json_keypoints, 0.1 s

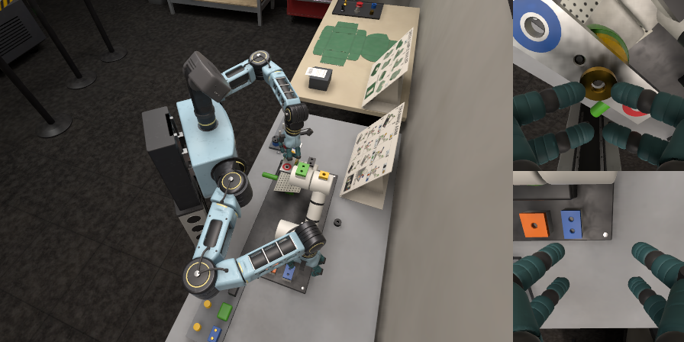R 219 -460 936, 0 0 -100, 76 -64 0, 58, tips 18 -37 131, 19 37 131, -19 37 131, -19 -37 131. L 336 -25 966, -14 -2 -99, 0 -100 1, 18, tips 19 17 110, 19 -17 110, -19 -11 106, -19 11 106. Base. Camera 18 -739 1896, 15 59 -80, 95 -32 -6
{"right": {"points": [219.0, -460.9, 1056.2, 189.6, -435.2, 936.3, 249.2, -485.5, 936.2], "thumb": [18.5, -37.2, 130.7], "index": [18.6, 37.0, 130.6], "middle": [-18.6, 37.3, 130.5], "ring": [-18.6, -37.1, 130.6]}, "left": {"points": [353.1, -23.4, 1084.4, 335.7, -44.2, 966.0, 335.6, -6.2, 965.4], "thumb": [18.6, 16.7, 110.1], "index": [18.6, -17.5, 109.8], "middle": [-18.6, -11.3, 106.4], "ring": [-18.6, 11.3, 106.4]}, "base": [0.0, 0.0, 0.000]}

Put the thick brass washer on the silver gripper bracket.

{"right": {"points": [219.0, -460.8, 1056.2, 189.5, -435.3, 936.1, 249.2, -485.6, 936.2], "thumb": [18.5, -37.7, 130.7], "index": [18.6, 37.1, 130.6], "middle": [-18.6, 38.2, 130.6], "ring": [-18.6, -37.7, 130.6]}, "left": {"points": [353.4, -23.1, 1078.9, 336.0, -36.5, 960.4, 336.0, -13.4, 960.0], "thumb": [18.6, 12.5, 107.9], "index": [18.6, -10.7, 106.2], "middle": [-18.6, -12.0, 106.5], "ring": [-18.6, 12.0, 106.5]}, "base": [0.1, 0.1, 0.000]}
